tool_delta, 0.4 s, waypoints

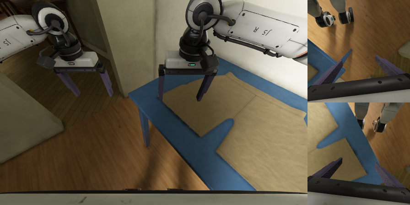R 96 325 284, 0 100 0, -100 0 0, 128. L -247 356 335, 0 100 0, -100 0 0, 128. Base. Head 0 52. Camera 471, 0 78 62, 100 0 0

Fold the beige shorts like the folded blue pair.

R500499500500500500500 L499499500500500500500 B535497373
